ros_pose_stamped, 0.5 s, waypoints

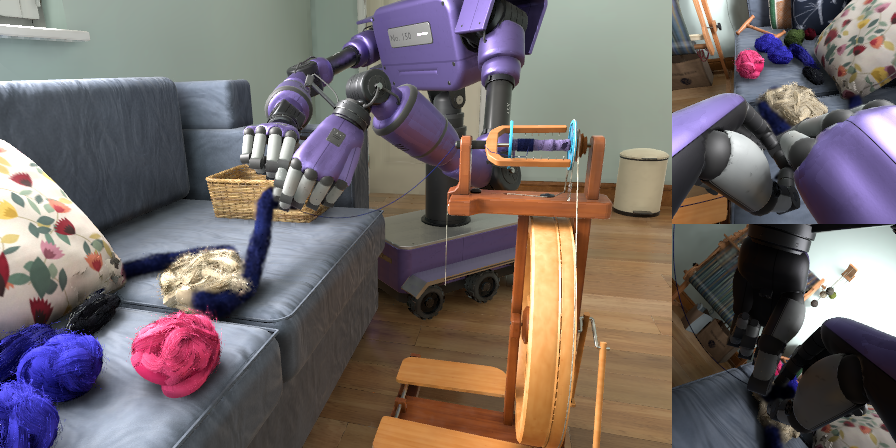R 904 486 614, 39 46 -80, 30 76 58, 4, tips 26 62 218, 33 109 220, 5 76 130, -17 70 116, -37 68 104. L 887 512 589, 32 -44 -84, -63 -76 15, 0, tips 29 -67 196, 32 -92 198, 11 -79 110, -18 -75 98, -39 -73 89. Camera 1267 1570 885, -41 -86 -29, -90 44 -4
right_pose: {position: {x: 0.9043, y: 0.4863, z: 0.6137}, orientation: {x: 0.206, y: 0.926, z: 0.281, w: 0.146}}
right_gripper: {position: 0.0042}
right_thumb: {thumb_x: 0.0262, thumb_y: 0.0618, thumb_z: 0.2181}
right_index: {index_x: 0.0331, index_y: 0.1088, index_z: 0.2197}
right_middle: {middle_x: 0.0055, middle_y: 0.0756, middle_z: 0.1298}
right_ring: {ring_x: -0.0172, ring_y: 0.0705, ring_z: 0.1156}
right_little: {little_x: -0.0375, little_y: 0.0684, little_z: 0.1044}
left_pose: {position: {x: 0.8872, y: 0.5122, z: 0.5885}, orientation: {x: 0.909, y: -0.306, z: 0.231, w: 0.162}}
left_gripper: {position: 0.0000}
left_thumb: {thumb_x: 0.0291, thumb_y: -0.0669, thumb_z: 0.1956}
left_index: {index_x: 0.0319, index_y: -0.0920, index_z: 0.1984}
left_middle: {middle_x: 0.0113, middle_y: -0.0791, middle_z: 0.1100}
left_ring: {ring_x: -0.0179, ring_y: -0.0751, ring_z: 0.0979}
left_little: {little_x: -0.0387, little_y: -0.0732, little_z: 0.0889}

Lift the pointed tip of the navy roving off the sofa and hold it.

right_pose: {position: {x: 0.9040, y: 0.4870, z: 0.6137}, orientation: {x: 0.207, y: 0.925, z: 0.282, w: 0.147}}
right_gripper: {position: 0.0025}
right_thumb: {thumb_x: 0.0260, thumb_y: 0.0604, thumb_z: 0.2180}
right_index: {index_x: 0.0362, index_y: 0.1020, index_z: 0.2201}
right_middle: {middle_x: 0.0036, middle_y: 0.0766, middle_z: 0.1298}
right_ring: {ring_x: -0.0174, ring_y: 0.0704, ring_z: 0.1155}
right_little: {little_x: -0.0370, little_y: 0.0687, little_z: 0.1046}
left_pose: {position: {x: 0.8870, y: 0.5122, z: 0.5881}, orientation: {x: 0.909, y: -0.307, z: 0.231, w: 0.162}}
left_gripper: {position: 0.0003}
left_thumb: {thumb_x: 0.0299, thumb_y: -0.0766, thumb_z: 0.1913}
left_index: {index_x: 0.0337, index_y: -0.0828, index_z: 0.1934}
left_middle: {middle_x: 0.0113, middle_y: -0.0792, middle_z: 0.1099}
left_ring: {ring_x: -0.0184, ring_y: -0.0756, ring_z: 0.0975}
left_little: {little_x: -0.0377, little_y: -0.0732, little_z: 0.0887}
